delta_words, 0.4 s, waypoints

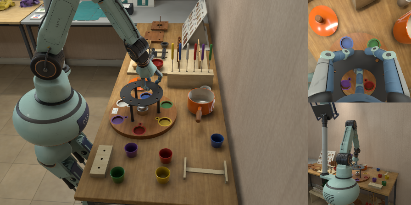R -34 736 1094, 20 93 32, 50 18 -85, 37, tips 0 -24 144, 21 11 144, -28 16 146. Base. Camera 882, -2 62 79, 100 3 0

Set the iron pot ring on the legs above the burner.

R left 2 down 4 tipnear 1 close 15t499502499i495504499m518489492
